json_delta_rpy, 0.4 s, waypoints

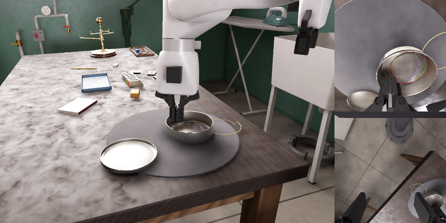R 442 -149 1024, 0 0 -100, 0 100 0, 89. L 666 105 879, -6 14 -99, -92 -40 0, 6. Camera 329 606 1155, 54 -73 -42, -81 -59 -1

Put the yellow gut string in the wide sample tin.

{"right": {"position": {"x": 0.0, "y": -71.6, "z": -0.2}, "rotation": {"roll": 0.1, "pitch": 0.0, "yaw": -0.1}}, "left": {"position": {"x": -54.6, "y": -44.3, "z": 32.1}, "rotation": {"roll": -6.4, "pitch": -3.1, "yaw": -5.6}, "grip": 0.13}}
